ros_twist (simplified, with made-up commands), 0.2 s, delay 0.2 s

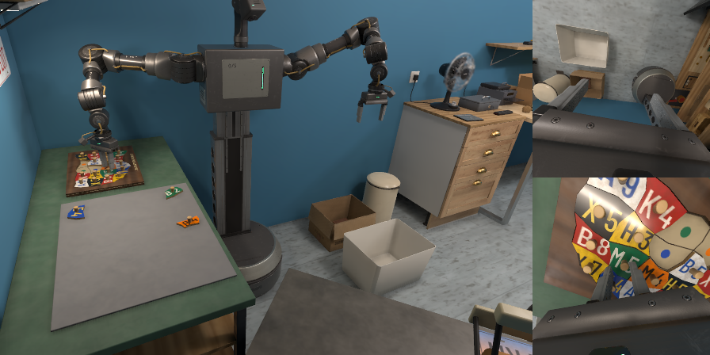R 121 -611 57, 0 0 -100, -69 -73 0, 30. L 360 522 257, 0 0 -100, 0 -100 0, 110. Base. Camera 1589 -471 718, -82 33 -46, 35 93 4

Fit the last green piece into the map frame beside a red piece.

right_twist: {linear: {x: 0.177, y: 0.115, z: 0.006}, angular: {x: 0.00, y: 0.00, z: 0.00}}
right_gripper: {position: 0.030}
left_twist: {linear: {x: 0.000, y: 0.000, z: 0.000}, angular: {x: 0.00, y: 0.00, z: 0.00}}
left_gripper: {position: 0.110}
cmd_vel: {linear: {x: 0.000, y: 0.000}, angular: {z: 0.00}}
